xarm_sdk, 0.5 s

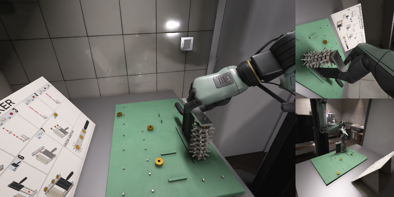R 479 90 174, 13 -57 -81, 99 15 6, 17, tips 20 31 149, 20 82 150, 8 54 76, -14 51 67. Base. Camera 631 481 422, 2 -89 -46, -100 0 -4
arm.set_servo_cartesian([479.2, 89.7, 173.6, 176.1, 35.7, 96.3])
arm.set_gripper_position(129)
arm.move_thumb(19.7, 31.1, 149.0)
arm.move_index(20.0, 81.6, 150.4)
arm.move_middle(8.2, 53.6, 76.0)
arm.move_ring(-13.5, 51.4, 67.4)
base.move(0.0, 0.0, 0.0)

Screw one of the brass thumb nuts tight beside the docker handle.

arm.set_servo_cartesian([479.1, 89.6, 203.7, 176.1, 35.7, 96.3])
arm.set_gripper_position(152)
arm.move_thumb(19.4, 28.1, 148.9)
arm.move_index(20.0, 84.2, 150.4)
arm.move_middle(8.2, 52.7, 83.0)
arm.move_ring(-13.5, 49.4, 73.4)
base.move(0.1, 0.0, 0.0)
